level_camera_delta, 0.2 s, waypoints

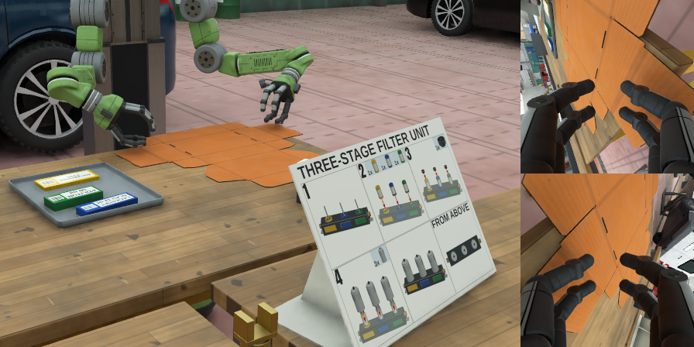R -294 548 1859, 83 54 10, 53 -84 10, 29, tips 18 -23 146, 18 23 147, -18 23 147, -18 -23 147. L 49 549 2109, -36 54 -76, 25 84 47, 29, tips 18 23 147, 18 -23 147, -18 -23 147, -18 23 147. Base. Camera 602, 1 33 94, 100 -3 0

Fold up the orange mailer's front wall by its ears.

R442511574503508478501t500499501i500500500m500500500r500500500 L449510578481491510501t500500500i500500500m500500500r500499500 B500500500
